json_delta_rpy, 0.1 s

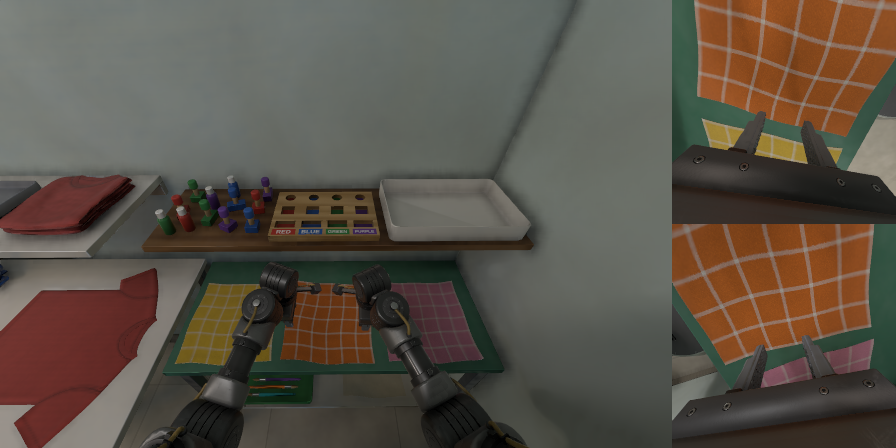R 530 -86 775, 12 -1 -99, 99 -5 12, 50. L 540 137 776, 12 -1 -99, -99 4 -12, 50. Base. Head 0 41. Camera 134 0 1498, 75 0 -66, 0 -100 0

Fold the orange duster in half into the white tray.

{"right": {"position": {"x": 4.2, "y": 0.6, "z": -6.0}, "rotation": {"roll": -0.1, "pitch": 1.5, "yaw": -0.2}}, "left": {"position": {"x": 5.2, "y": -0.3, "z": -6.2}, "rotation": {"roll": -0.1, "pitch": 1.5, "yaw": -0.2}}}
